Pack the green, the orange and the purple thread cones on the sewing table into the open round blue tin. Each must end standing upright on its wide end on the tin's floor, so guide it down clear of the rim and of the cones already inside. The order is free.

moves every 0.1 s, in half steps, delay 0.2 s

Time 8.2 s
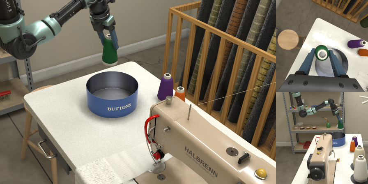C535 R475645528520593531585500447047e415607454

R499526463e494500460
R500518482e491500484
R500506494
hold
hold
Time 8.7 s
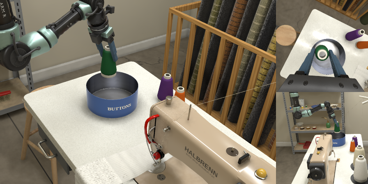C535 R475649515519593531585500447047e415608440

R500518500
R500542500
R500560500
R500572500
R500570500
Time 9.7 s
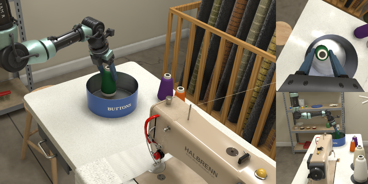C535 R475671515519593531585500447047e414608439

hold
R500502500
hold
hold
hold
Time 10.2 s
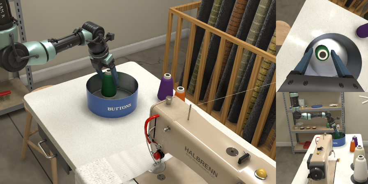C535 R475675515519593530585500447062e414608439

R500474500
R501446499500500500507
R511424498500506500500
R526412496500512500511
R553422493500518500500
R578444488500524500500
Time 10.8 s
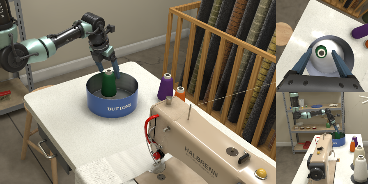C535 R477661515520593530583500444076e414608441

R596466487500528500500
R603484485500528500500
R604496484499528499500
R604504484499528499500e548480562
R604516487500526497500
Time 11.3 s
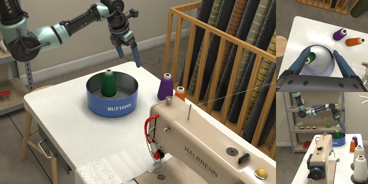C535 R498650512526593526569501428080e420607456

R597528491500524497500
R571536498501518499500
R544536504500510497500
R520524504499504499500
hold
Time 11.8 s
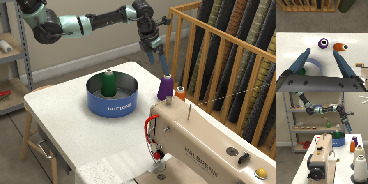C535 R524656509531593519551501414080e434600470

hold
hold
hold
R507522505
R517544509
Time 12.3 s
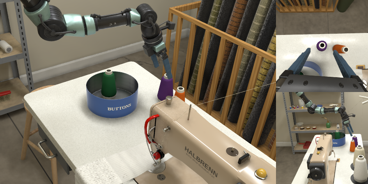C535 R526658509532593518550500413080e435598471

R523560511
R523564511501500499488
R517552509
R511534509
R505516506
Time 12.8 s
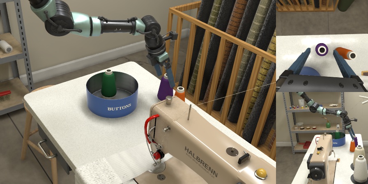C535 R531671512532593518550500413077e442595474

hold
hold
R500500500500500500460
R500500500500500500460
R501500499500500500460
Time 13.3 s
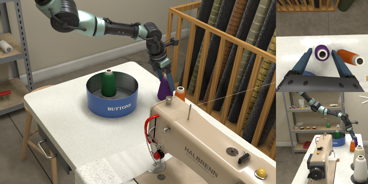C535 R532675513532593519550500413067e445592474

R500500500500500500460
R500500500500500500490
R500500500500500500490
R500500500500500500490
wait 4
R500474500
R499446499
R489422497500498500500
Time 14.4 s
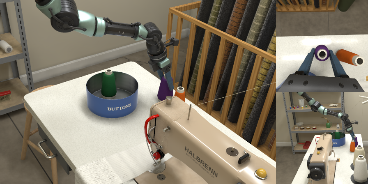C535 R532675513532593518550500413048e445592474

R476406495500496500500
R457408488499494501500
R437422481499492501500
R419444476500492500500
R412464474500492500500
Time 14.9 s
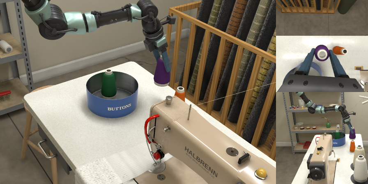C535 R523650510531593520553500415048e433600470

R430480479
R455494486500496503500
R468500491500496503500
R468500491e480506481
R468500491500498500500e475506485
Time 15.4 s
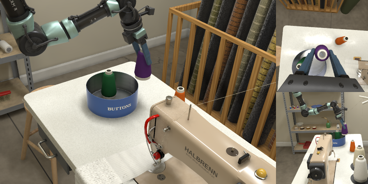C535 R507645505530593521557500418048e423605460

R469500490e475506485
R472498490500498500500e478504488
R475498493e481502491
R478500493499498501500e482502492
R481500493500498500500e480500499
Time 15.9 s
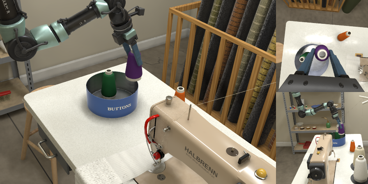C535 R499645503530593522559500419048e417607454

R481500493500498500500e476500503
R478500493e470500511
R479500492500498500500
R478502493
R478500493
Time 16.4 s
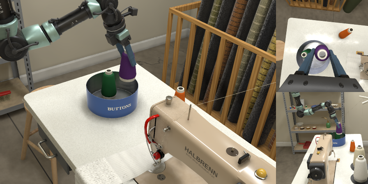C535 R493645501530593523561500420048e408607457

R478500493499498501500
R457502488499496501500
R425510476500496500500e391458558
R419518476499496499500e388446561
R440526481497496500500e426454543
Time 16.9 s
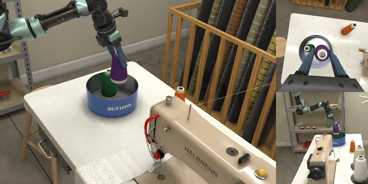C535 R484645498529593524562501422048e398604463

R469522490e465472524
R490508495
hold
hold
R500518500e498494513
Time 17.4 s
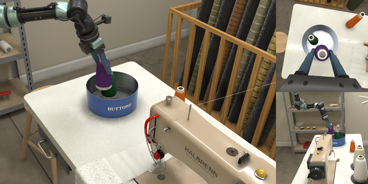C535 R473650495528593523564500423048e380595473

R500542500e499486525
R500560500e501482534
R500570500e508482539
R499570501e511488530
R499560501
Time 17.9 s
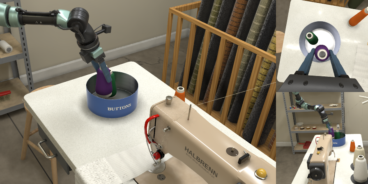C535 R473660495528593523564500423048e380592478

R500546500
R501530499
R499518499
R500512500500500500515
R500506500
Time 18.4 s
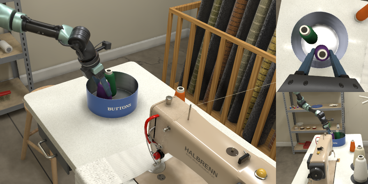C535 R473674495529593523564500423048e383592481

hold
hold
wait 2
R499476501e494496500
R501448501500502500507e488492505
R513424499500504500500e496490514
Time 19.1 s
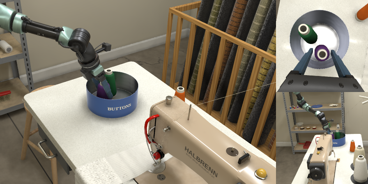C535 R473675495529593523564500423063e383592481

R530414494500506500515e513494518
R557426492500510500500e543508515
R583444490500514500500e572522511
R597464488500516500500e589526506
R601480487500516500500e595520503
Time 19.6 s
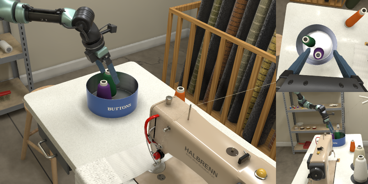C535 R480656494530593522560500420080e386591484

R604492487501516499500e596512502
R606498486501518499500e595502506
R606502486501518499500
R604506487501516499500
R602516491502516496500
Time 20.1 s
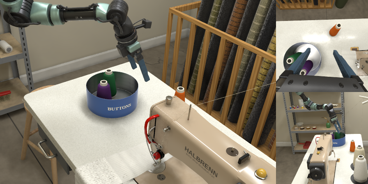C535 R508650490532593517546500411080e412595486

R597526494502514496500
R575534500500510497500
R547534504
R521520505
R507506505
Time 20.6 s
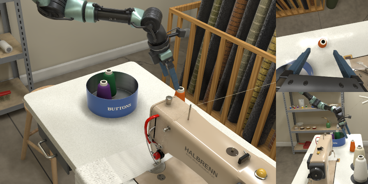C535 R533656487534593512534500406080e437588487

hold
hold
hold
hold
R507522502
R517544507
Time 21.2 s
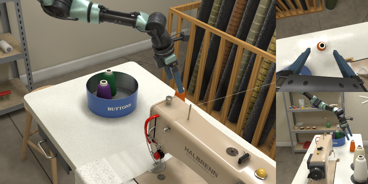C535 R536659488535593512534500406080e439588487

R524558508
R525564510500502500488
R519552507
R512534505501500499500
R507516505
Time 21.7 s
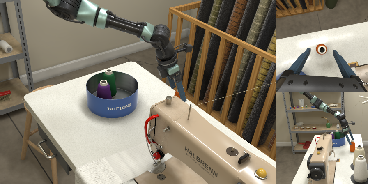C535 R541671489535593512533500406072e447586482

hold
R500500500
R499500499500500500460
R500500500500500500460
R500500500500500500460
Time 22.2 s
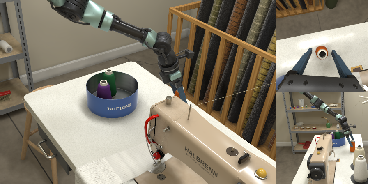C535 R542675490536593513533500406068e451585480

R500500500500500500460
R500500500500500500490
R500500500500500500490
R500500500500500500490
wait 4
R500478500
R500454500
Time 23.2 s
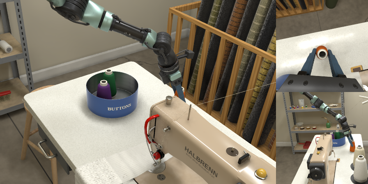C535 R542675490536593513533500406039e451586480

R494430503500498500500
R486416505
R471414507500496500500
R456420510500494500500
R435436515499494501500
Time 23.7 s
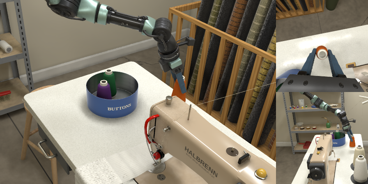C535 R541661490536592513534500406039e445586485

R421454517499496501500
R413474520499496501500
R408488521500494503500e414520500
R407498522500494503500e414518494
R405504521499494501500e410516487
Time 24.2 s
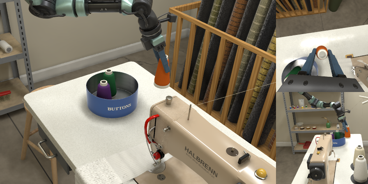C535 R523645495536592514539500408039e425590490

R407510519499496501500e412510483
R413516520500496503500e417500486
R434522516e436488501
R458526511e458482513
R480518505e478486512
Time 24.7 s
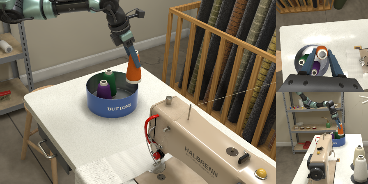C535 R497646501535592516543500410039e400593487

R493508501e493494504
Re499500501
hold
R500502500
R500518500
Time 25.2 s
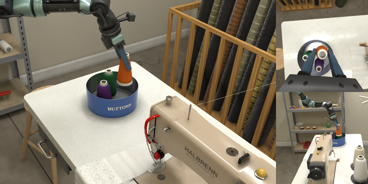C535 R492650502534593516543500410039e395591489

R500538500
R501558499
R500572500e505514482
R500572500e505516479
R500562500
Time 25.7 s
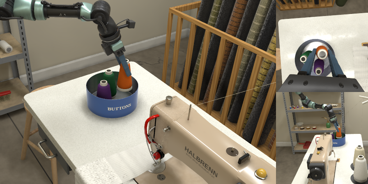C535 R492658502533593516543500410039e396592488

R500546500
R500530500
R500518500
R499512499500498500515
R500506500
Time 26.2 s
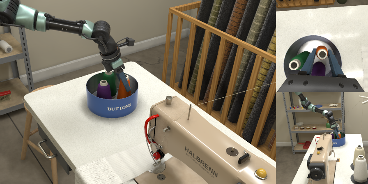C535 R492673502534593516543500410039e398595485

R500502500500500500500
R500500500
hold
hold
R500478500
R499452499500500500513e487494506
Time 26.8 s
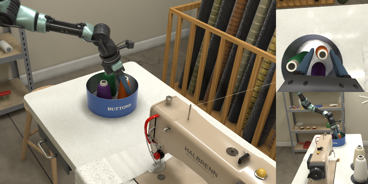C535 R492675502534593516544500410054e398595484

R493430498e478490509
R488414495500500500523e475484514
R481410491e472480514
R475414487e471480513
R477432489e475484509
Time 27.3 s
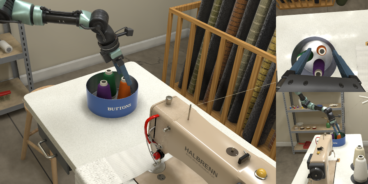C535 R490660502534593517544500410080e394592487

R482452492
R490476495
R496494498
hold
hold
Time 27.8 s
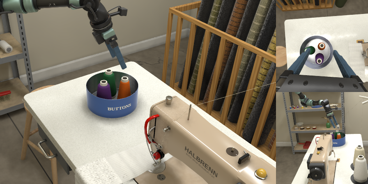C535 R485644499534593517544500410080e388588489

hold
hold
hold
hold
hold
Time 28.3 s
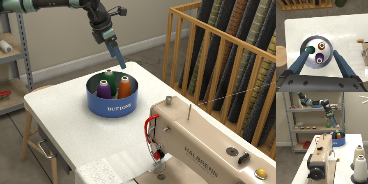C535 R485644499534593516544500410080e388588489

hold
hold
hold
hold
hold
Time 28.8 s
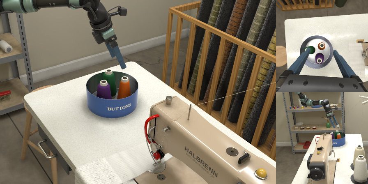C535 R485644499534593516544500410080e388588489

done
